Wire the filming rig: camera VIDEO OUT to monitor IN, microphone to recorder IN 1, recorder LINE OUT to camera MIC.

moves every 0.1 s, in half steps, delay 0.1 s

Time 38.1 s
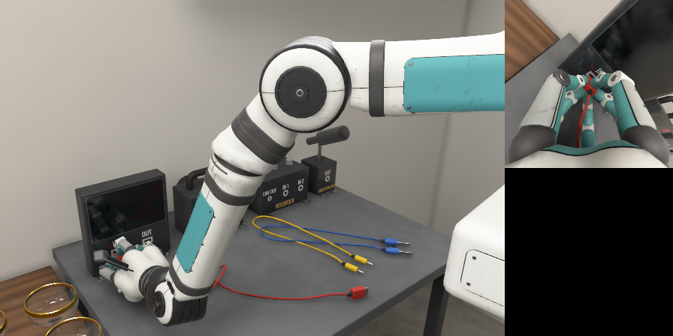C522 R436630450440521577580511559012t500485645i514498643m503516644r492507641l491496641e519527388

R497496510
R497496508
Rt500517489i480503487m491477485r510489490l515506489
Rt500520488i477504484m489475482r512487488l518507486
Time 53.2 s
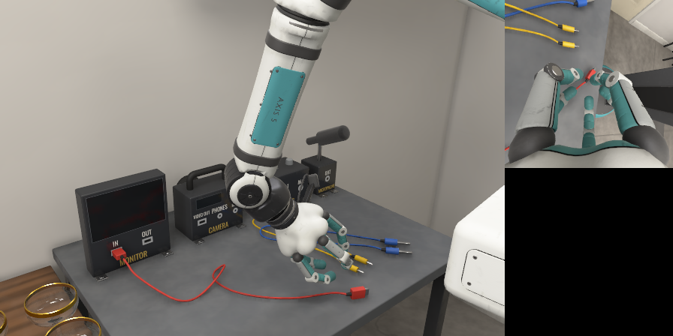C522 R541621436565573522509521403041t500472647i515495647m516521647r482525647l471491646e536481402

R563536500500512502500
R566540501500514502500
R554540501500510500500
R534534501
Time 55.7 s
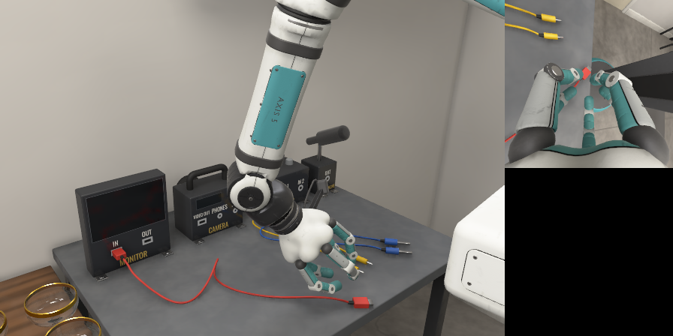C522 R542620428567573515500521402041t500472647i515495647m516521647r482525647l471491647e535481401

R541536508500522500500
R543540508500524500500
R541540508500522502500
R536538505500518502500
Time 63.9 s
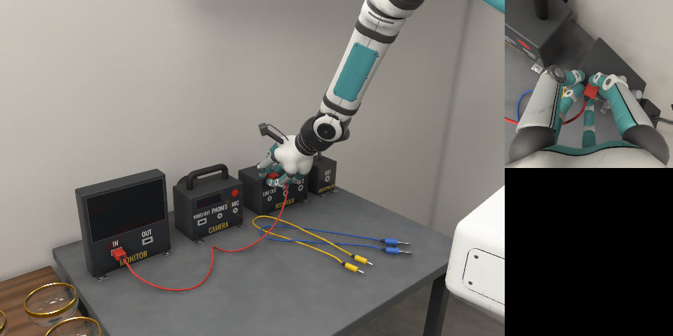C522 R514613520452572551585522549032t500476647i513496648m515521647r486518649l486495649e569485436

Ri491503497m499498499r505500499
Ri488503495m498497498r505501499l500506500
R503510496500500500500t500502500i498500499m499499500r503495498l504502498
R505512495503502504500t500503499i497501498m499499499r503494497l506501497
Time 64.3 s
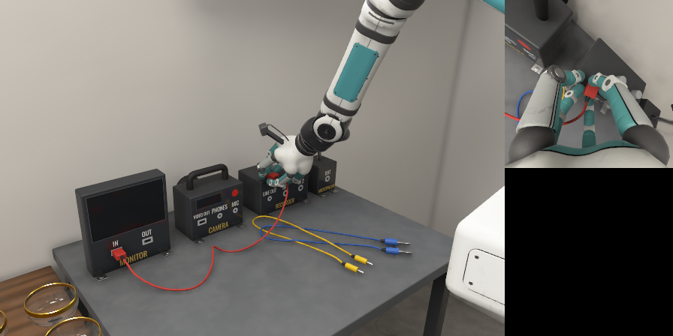C522 R513613520452571551584522549032t500476647i512496648m515520647r488519649l485496649e569485436

R507514495509504507500t500505500i508498499m495494500r501496497l496498497
R506514497515506510500i507498498m494493499r501497497l494498497
R508512499516508514500i506498497m494492498l492499497
R508508497518508517500i504500498m494493497
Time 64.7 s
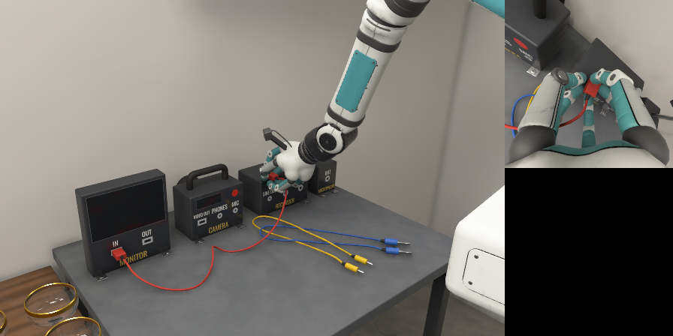C522 R514615520448561560584525548023t500480647i519494646m513516648r489515646l482493646e569488437

R508508499518508515500i501500500m494495498r500501500l499500500
R506506499517506512500t500503499m495496498r501500500l499500501
R506506499513506510500t500510495i491503496m492492494r506492495l509503496
R506504499507504505500t500516491i483506490m488486488r511485489l517506490
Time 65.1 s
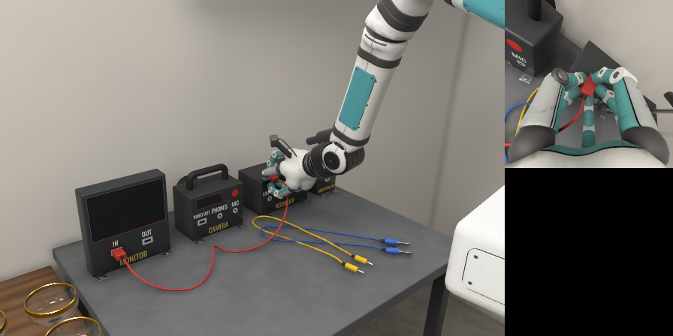C522 R515615521446548569584528547019t500480647i519494645m511512646r490514645l481494645e568493439

Rt500517490i483505490m488486488r511485489l517506490
Rt500515492i488504493m489487489r508490492l510503494
Rm489487490r507491494
Rt500518490i484505490m486483486r509488490l512504492
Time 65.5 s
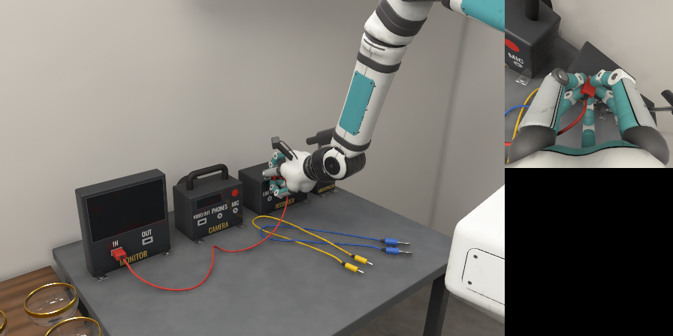C522 R515615521446547570584528547014t500481646i515496643m510511645r493509642l488496641e568493439

Rt500525484i475508482m481476477r515481482l521507484
Ri474508481m480475476r515480481l522507484
R503502496t500525483r515480481l521507484
R503500494i473508480
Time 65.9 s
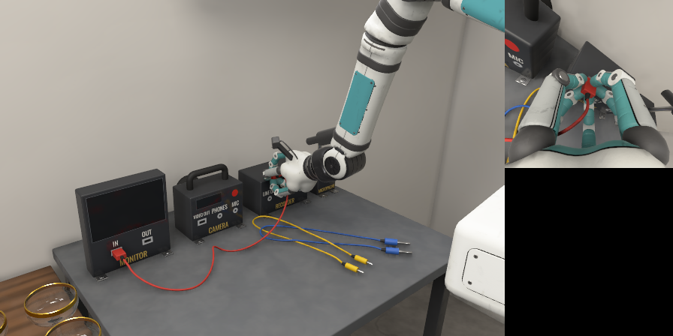C522 R515615521446547570584528547011t500482646i516496643m509511645r496507641l492497640e568493439

R510498487
R519494476
R534494458
R542494443t500520488i479505486m486479483r510486489l512505491
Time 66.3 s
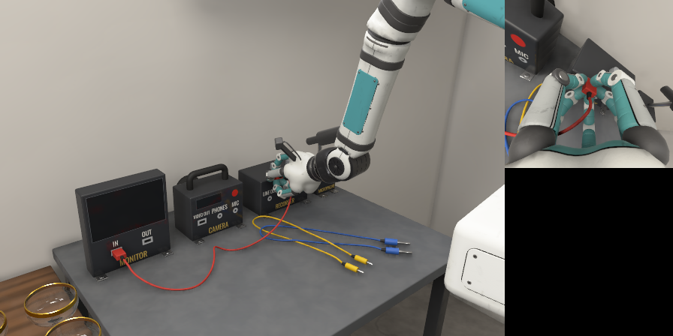C522 R519615516446547570584527547011t500483646i515496644m508512644r495507641l492497640e569490438

R538498428502500502500t500518490i482505488m487481485r508488491l509504493
R521502418504500503500t500520488i479506485m485479482r510486488l513505491
R481508415507500505500t500523485i476507482m484476479r512483484l516506487
R442512418509500507500t500525483i473507479m482474476r514481482l519507485
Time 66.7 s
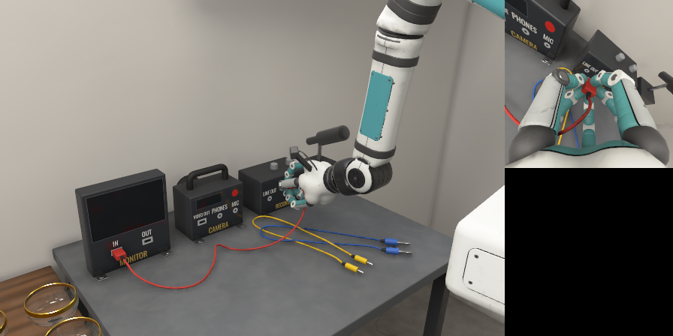C522 R522615499445544571584528547011t500482646i515496643m508512644r495507641l492496640e566488436

R420514419511500510500
R414512422513500510500t500520488i479505486m486479483r510486488l513505491
R412514422513500510500t500518489i482505488m488481485r509488490l510504493
R411514426513500510500
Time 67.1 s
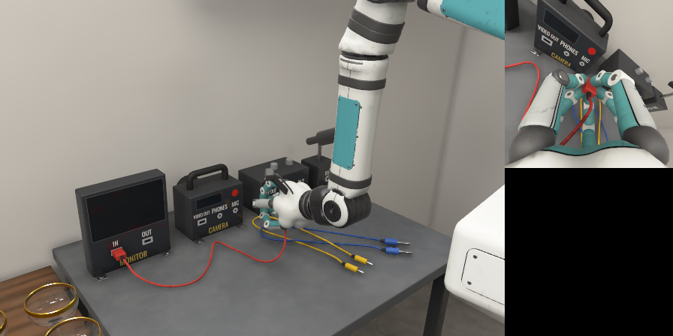C522 R504618483442534574582529550011t500482646i515496644m507512644r495507641l492496640e548496427

R412518436511500510500
R415524454509500507500
R431532489507500505500
R447536521
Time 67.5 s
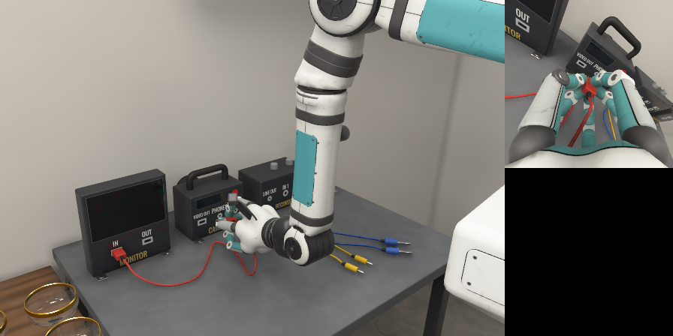C522 R486623473441526577580530552011t500482646i515496644m507512645r495507641l491496640e535506417

R465534534t500520489i480505487m486480484r510487489l512505492
R478524531t500519489i482505488m487481485r509488490l511504493
R492512517
R497502506
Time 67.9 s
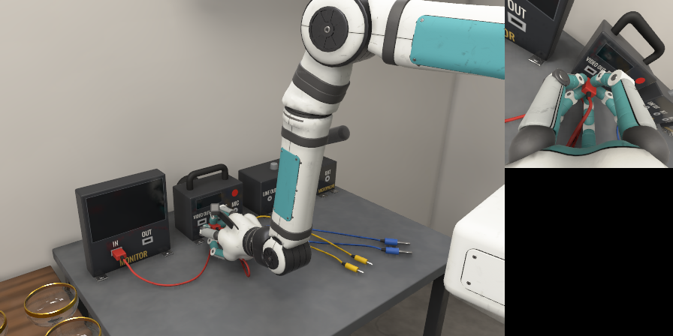C522 R480629479441525577580530552011t500482646i515496644m507512645r495507641l491496640e534514418

hold
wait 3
R504498501
R506498503
hold
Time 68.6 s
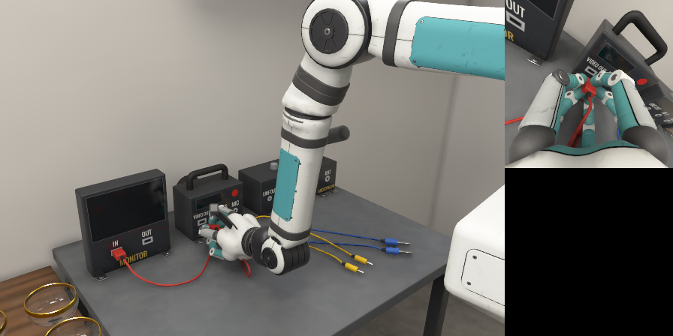C522 R480629480441525577580530552011t500482646i515496644m507512645r495507641l491496640e535514418

hold
hold
R495500507502498500500
R488504517502494500500
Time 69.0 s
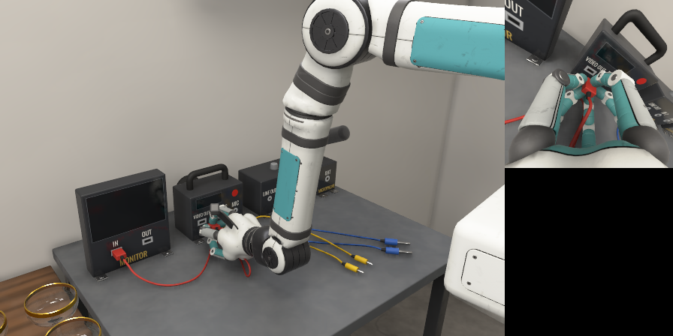C522 R479629480440525576580530552011t500482646i515496644m507512645r495507641l491496640e535514418

R487506522
R489502521500496500500
R494500511
hold
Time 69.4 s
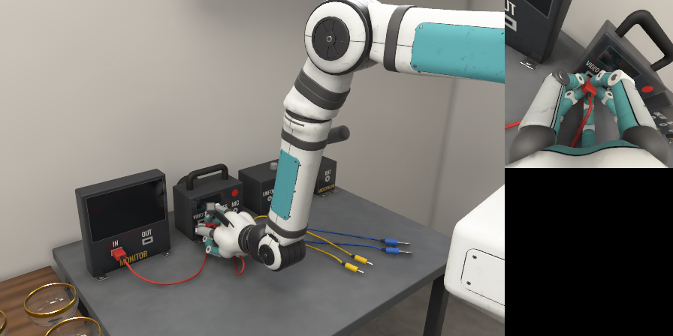C522 R477631484438525575578529555011t500482646i515496644m507512645r495507641l491496640e536517420

hold
R502498498
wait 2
R500498502
R497496506
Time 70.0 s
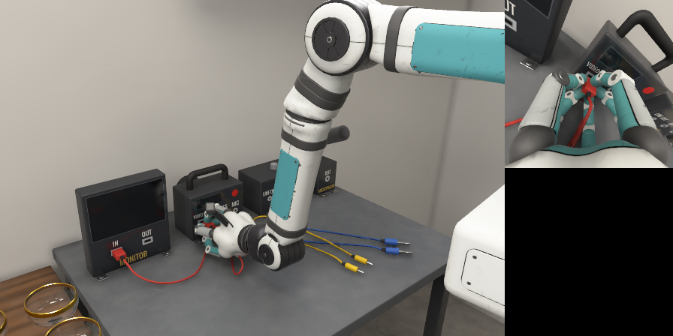C522 R476631484438525575578529555011t500482646i515496644m507512645r495507641l491496640e536517420

R495496507
R495498507
hold
R499498504t500521487i479505486m486478483r511486488l514506490
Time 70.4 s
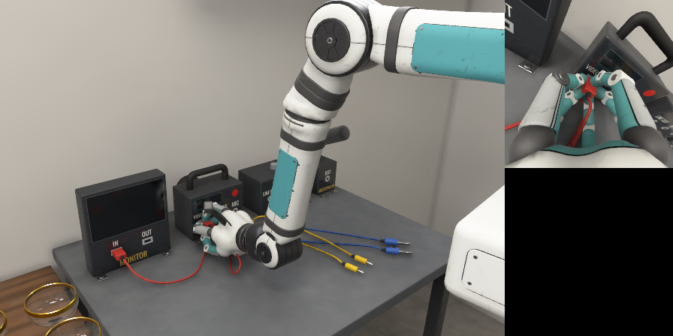C522 R476631485438525575578529555011t500482646i515497644m507512645r495507641l491496640e536517420

Rt500524484i476506482m484476479r513484484l517506487
Rt500526483i473507480m483474476r514481482l519507485
hold
R499500504
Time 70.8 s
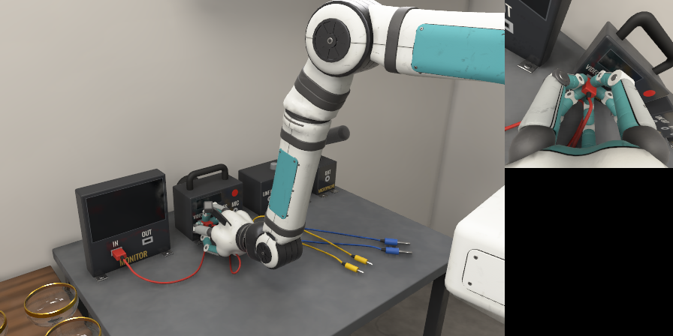C522 R475631485438525575578529555011t500483646i515497643m507512644r495507641l492496640e536517420

R497500506
R495500507
R495502509
R492502511
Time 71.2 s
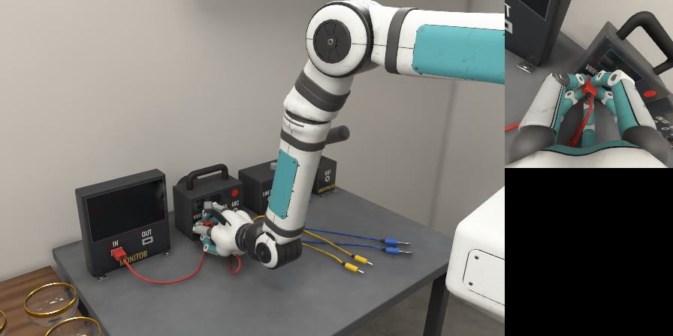C522 R475631485438525575578529555011t500483646i515497643m507512644r495507641l492497640e536518420

R490502515
R487502519
R485502520
hold
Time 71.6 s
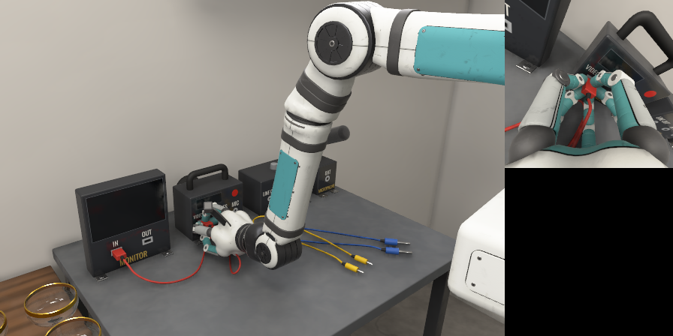C522 R475631486438524575578529555011t500483646i515497643m507512644r495507641l492497640e536518421

hold
R488502515
R490502511
R490502513500498502500
R488504517502496502500
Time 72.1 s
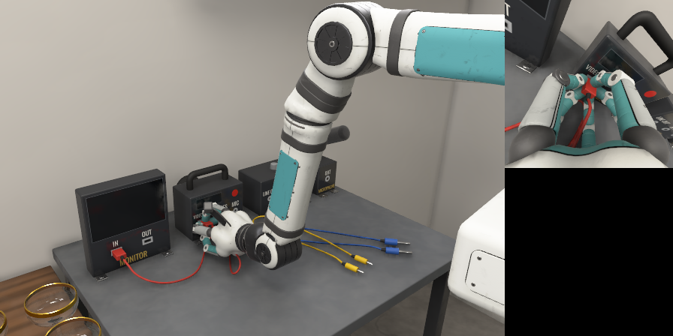C522 R475631485438524575578529555011t500483646i515497643m507512644r495507641l492497640e536519421

R485504518502502502500
R481504520502508502500
R483504518500504500500
R485504518498498500500
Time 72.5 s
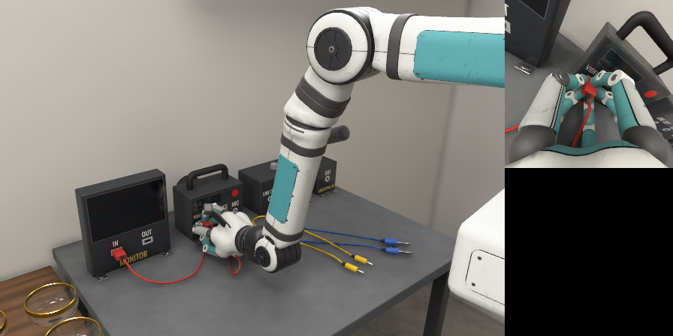C522 R475631486439521576578530555011t500483646i515497643m507512644r495507641l492497640e536521420

R485504518498496500500
hold
hold
R493500509t500524484i474507481m483474477
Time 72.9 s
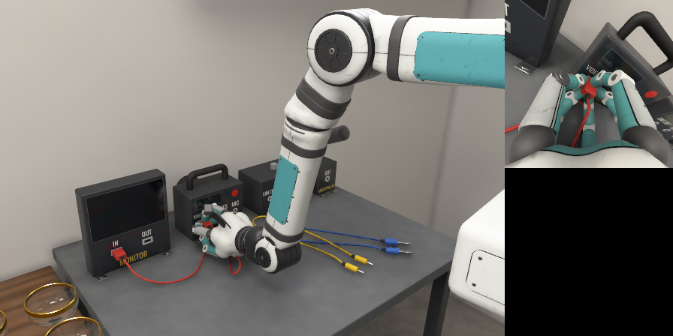C522 R475631486437521575577529556011t500483646i515497643m507512644r495507641l492497640e536521421

R502500500500500500500t500518489i480505488m487480485r509487490l512504492
R502500500t500506496i494500498m497494496r501500500l499500501
R502500500498502500500t500497500i504497503m505504502r494509505l489497506
R502496498496502499500t500496500i506496503m506505502r493511505l488497506
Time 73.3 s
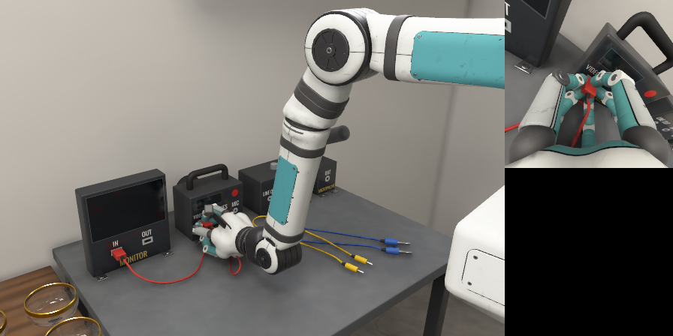C522 R475631486438521575577529556013t500482646i515496644m508513645r493508642l490496641e536520420

R503494496494502497500t500496501i506496503m506505502r493511504l491497504
R507492493494502497500i504498502r496505502l495498502
R507492491494502497500t500499500i501500501m501501500r499501500
R507492493494504497500m499500500
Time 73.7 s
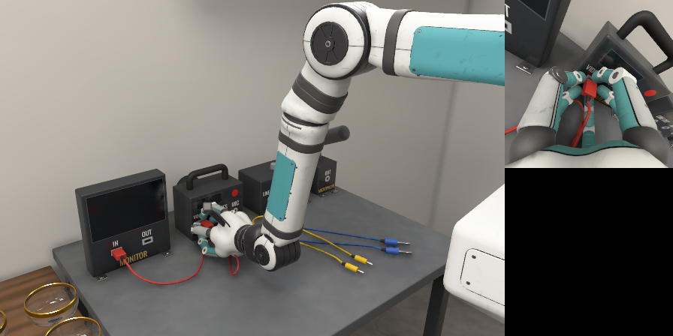C522 R476631485439525575579530554029t500478647i521493647m514518647r487519647l480493646e535517420

R507494495t500501500
R506496497498502498500
R504496499498500500500
R502498500
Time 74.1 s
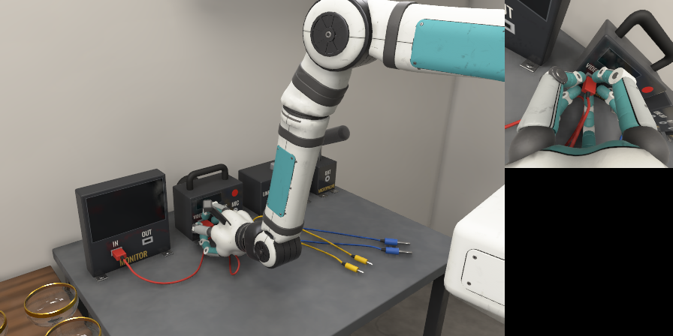C522 R476630484441528576580530552028t500479647i521493647m513518647r487518646l479493647e535514419

hold
R502498500t500502500i497501500m499498500r501499500l501501500
Rt500505500i494502500m497496500r503496500l505502500
Rt500505500m497496500
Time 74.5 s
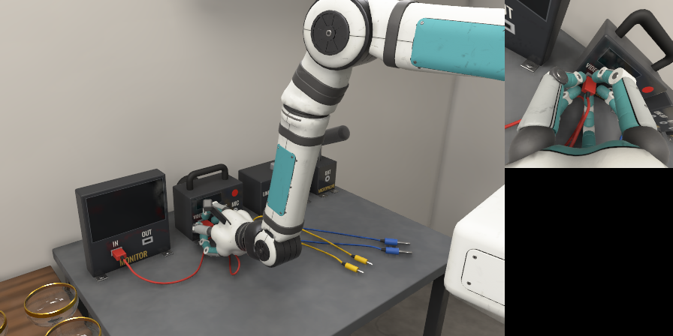C522 R476630484441528576580530552026t500480647i520494647m512517647r487518646l480493647e535514419

Rt500505500i494502499m497495500r503496500l505502500
Rt500501500i494502500m500499500r503496500l505502500
Ri494502500m500499499r500500499l500500499
Rt500500499i495502499r500500499
